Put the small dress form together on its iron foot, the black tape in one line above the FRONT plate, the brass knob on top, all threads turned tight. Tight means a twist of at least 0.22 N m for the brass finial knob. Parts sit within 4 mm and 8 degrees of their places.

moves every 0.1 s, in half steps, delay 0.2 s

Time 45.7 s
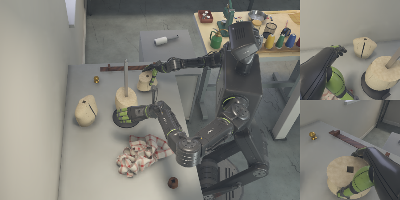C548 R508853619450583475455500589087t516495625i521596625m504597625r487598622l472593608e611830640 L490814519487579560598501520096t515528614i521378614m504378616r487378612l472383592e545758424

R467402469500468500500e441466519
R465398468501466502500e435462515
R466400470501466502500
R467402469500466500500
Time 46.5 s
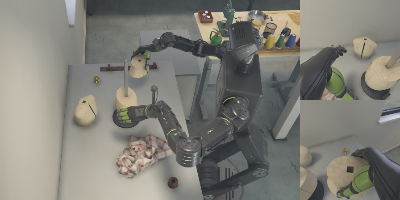C548 R494812607466583456421500561087t516495625i521596625m504597625r487598622l472593608e585815646 L490814519487579560598501520096t515528614i521378614m504378616r487378612l472383592e545758424

R467400467501466502500
R467400467499466503500
R467402469498468501500t499523502i499485501m500491500r501495501
R466400470500468500500
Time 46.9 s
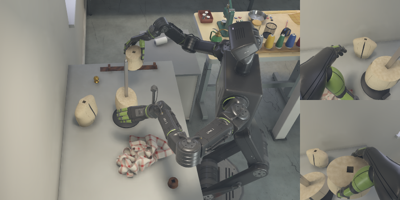C548 R486791600478583449408500539087t516495625i521596625m504597625r487598622l472593608e569803642 L490814519487579560598501520096t515528614i521378614m504378616r487378612l472383592e545758424

R466402470501468502500
R467400467501466502500
R467402467501468502500
R467402467499470503500
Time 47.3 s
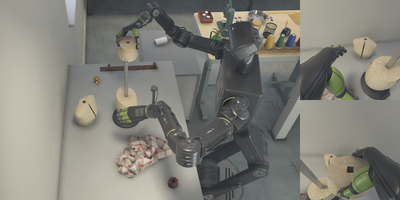C548 R478770593492583445401501515085t515496625i520595625m504596625r488598622l472593608e554786634 L490814519487579560598501520096t515528614i521378614m504378616r487378612l472383592e545758424

R473418472499474503500
R479436478501480502500
R490466491500490500500
R500488500
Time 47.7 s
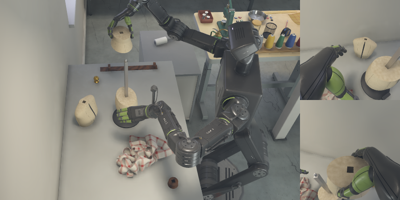C548 R471750586505583445400500491085t515496625i520595625m504596625r488598622l472593608e545765622 L490814519487579560598501520096t515528614i521378614m504378616r487378612l472383592e545758424

hold
hold
hold
hold
